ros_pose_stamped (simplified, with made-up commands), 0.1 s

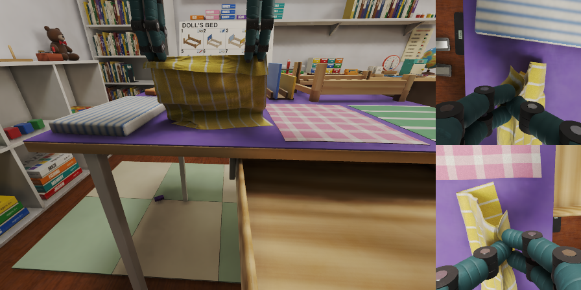R 559 -44 930, -1 -1 -100, -100 1 1, 0, tips 0 -6 145, 12 2 146, -12 6 147. L 559 139 929, -1 0 -100, 100 0 -1, 0, tips 0 7 145, 12 -2 146, -12 -4 147. Base. Head 3 26. Camera 185 5 920, 90 5 -43, 5 -100 0
right_pose: {position: {x: 0.5591, y: -0.0440, z: 0.9302}, orientation: {x: 0.704, y: -0.710, z: 0.000, w: 0.005}}
right_gripper: {position: 0.0000}
right_thumb: {thumb_x: 0.0000, thumb_y: -0.0064, thumb_z: 0.1453}
right_index: {index_x: 0.0115, index_y: 0.0023, index_z: 0.1461}
right_middle: {middle_x: -0.0115, middle_y: 0.0055, middle_z: 0.1474}
left_pose: {position: {x: 0.5591, y: 0.1390, z: 0.9293}, orientation: {x: -0.705, y: -0.709, z: 0.004, w: 0.006}}
left_gripper: {position: 0.0000}
left_thumb: {thumb_x: 0.0000, thumb_y: 0.0069, thumb_z: 0.1452}
left_index: {index_x: 0.0115, index_y: -0.0021, index_z: 0.1457}
left_middle: {middle_x: -0.0115, middle_y: -0.0040, middle_z: 0.1469}
base: {forward: 0.0000, left: 0.0000, turn_left: 0.000}
head: {pan: 0.050, tilt: 0.450}

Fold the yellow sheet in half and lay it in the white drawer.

right_pose: {position: {x: 0.5541, y: -0.0442, z: 0.9532}, orientation: {x: 0.704, y: -0.710, z: 0.000, w: 0.006}}
right_thumb: {thumb_x: 0.0000, thumb_y: 0.0213, thumb_z: 0.1287}
right_index: {index_x: 0.0115, index_y: -0.0173, index_z: 0.1347}
right_middle: {middle_x: -0.0115, middle_y: -0.0176, middle_z: 0.1347}
left_pose: {position: {x: 0.5531, y: 0.1387, z: 0.9523}, orientation: {x: -0.705, y: -0.709, z: 0.004, w: 0.007}}
left_thumb: {thumb_x: 0.0000, thumb_y: -0.0198, thumb_z: 0.1288}
left_index: {index_x: 0.0115, index_y: 0.0173, index_z: 0.1349}
left_middle: {middle_x: -0.0115, middle_y: 0.0178, middle_z: 0.1351}
head: {pan: 0.048, tilt: 0.450}
